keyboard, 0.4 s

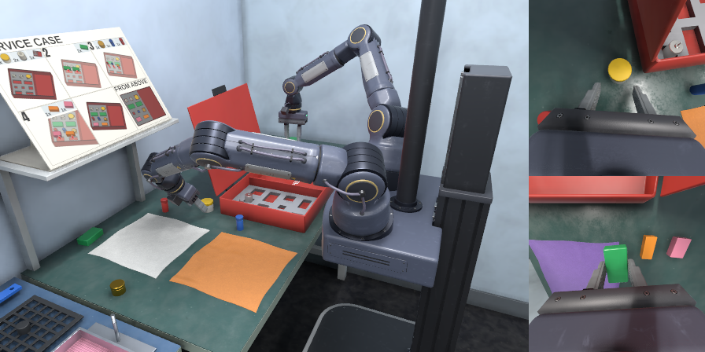R 105 546 1533, 0 100 0, -94 0 35, 39. L -239 621 1121, 36 81 45, 77 1 -64, 58. Base. Camera 657, -1 42 91, 100 3 0

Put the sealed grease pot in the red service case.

R> x2 L> d5 f2 w4
